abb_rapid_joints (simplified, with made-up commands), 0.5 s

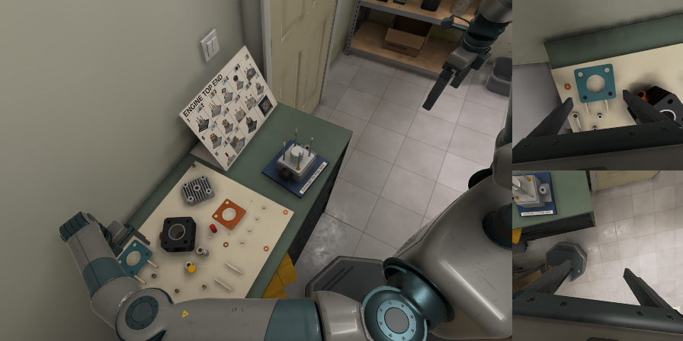R joints 159 -16 130 133 35 50 109, 354 -399 328, 0 0 -100, 0 -100 0, 128. L joints 91 56 -108 52 -77 81 11, 644 635 64, -8 -4 -100, 30 -95 2, 120. Torso joints 742. Base. Camera 168 412 988, 44 -27 -86, -62 -78 -6
T_ROB_R: MoveAbsJ [158.9,-15.8,129.6,133.0,34.9,50.5,109.1], v10, fine, tool0;
T_ROB_R: g_MoveTo 128.0;
T_ROB_L: MoveAbsJ [91.4,56.1,-108.4,51.6,-76.6,81.5,11.4], v10, fine, tool0;
T_ROB_L: g_MoveTo 120.3;
Set_torso [742.4];
Set_base [0.0,0.0,0.0];

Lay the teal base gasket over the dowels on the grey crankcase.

T_ROB_L: MoveAbsJ [89.4,55.6,-108.3,51.0,-76.7,79.5,11.3], v50, fine, tool0;
Set_base [0.1,0.2,0.0];
